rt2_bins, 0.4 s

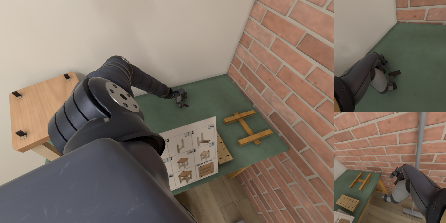R 476 -212 305, 16 74 -65, 98 -22 0, 37, tips 15 11 124, 15 82 126, 6 44 74, -10 41 66, -21 39 60. L 498 531 16, 24 -36 -90, -83 -56 0, 14, tips 17 -26 106, 17 -67 107, 6 -43 74, -10 -40 66, -21 -39 60. Base. Head 58 54. Camera 88 62 772, 31 50 -81, 85 -52 0

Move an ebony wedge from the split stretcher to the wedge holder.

0 128 128 128 128 128 128 157 128 128 128 128 128 128 128 128 128 128 128 128 128 128 128 128 127 116 128 128 126 217 128 128 128 128 128 128 128 128 128 128 128 128 128 128 128 128 128 128 128 128
